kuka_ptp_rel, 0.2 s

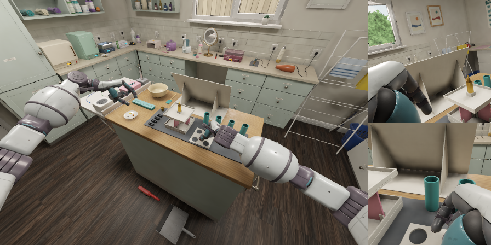R joints 44 44 -55 114 13 -65 101, 684 -114 42, 28 46 -84, 88 -47 4, 20, tips 24 30 133, 25 87 135, 9 54 93. L joints 64 46 -39 65 118 -70 -47, 800 314 212, -4 -56 -83, -60 67 -43, 23, tips 22 -28 154, 22 -88 155, 9 -54 92. Torso joints 553. Base. Head 0 43. Camera 132 0 649, 73 0 -68, 0 -100 0

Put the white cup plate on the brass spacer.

R: PTP_REL {A1 -1.02, A2 -0.34, A3 -0.13, A4 -0.99, A5 -1.15, A6 1.20, A7 0.20}
R: GRIP(20.7)
L: GRIP(22.7)
